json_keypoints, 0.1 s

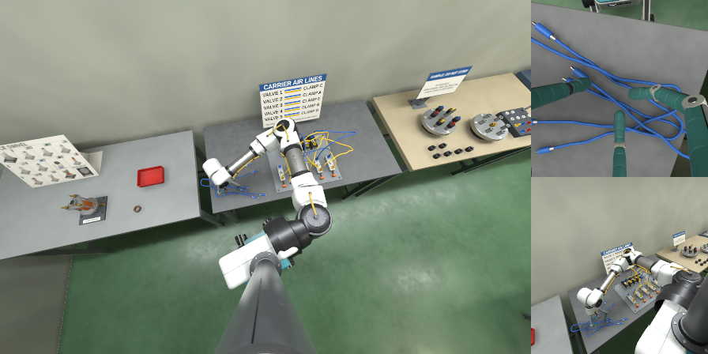R 423 9 85, -5 -6 -100, 59 81 -8, 45, tips 0 -47 200, 17 10 199, -17 10 200. Base. Head -28 69. Camera 26 -32 1141, 32 -17 -93, -46 -89 0
{"arm": {"points": [428.6, 16.7, 204.6, 404.1, -16.5, 87.3, 442.1, 35.4, 82.5], "thumb": [0.0, -46.8, 200.0], "index": [17.1, 9.6, 199.5], "middle": [-16.9, 9.9, 199.7]}, "base": [0.0, 0.0, 0.000], "head": [-0.482, 1.200]}

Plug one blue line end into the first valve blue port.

{"arm": {"points": [429.4, -6.9, 187.6, 396.4, -46.6, 74.5, 436.7, 3.0, 63.9], "thumb": [0.0, -47.0, 200.1], "index": [17.2, 9.6, 199.4], "middle": [-16.6, 10.1, 199.7]}, "base": [0.0, -0.3, 0.000]}
